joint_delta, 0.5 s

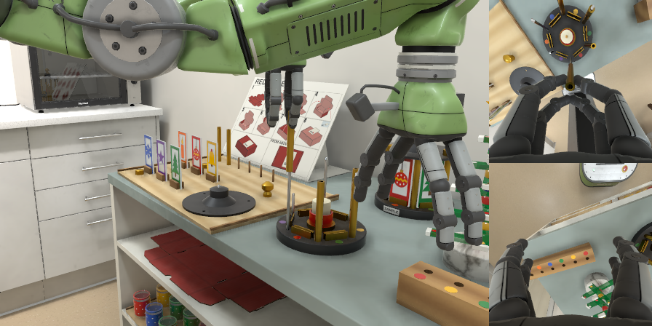R joints 18 -15 80 43 129 136 20, 484 -332 176, 0 0 -100, 0 100 0, 126, tips 18 -74 147, 18 74 147, -18 74 147, -18 -74 147. L joints -29 -11 87 37 60 -148 164, 463 -9 235, 0 1 -100, -25 -97 -1, 6, tips 18 10 146, 18 -12 147, -18 -5 145, -18 5 145. Torso joints 829. Base. Camera 145 -712 353, 32 91 -25, 94 -33 1

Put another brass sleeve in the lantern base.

R500500507489505493505500 L502492387527373675371494t500482491i500524488m500521488r500479488 B500500500
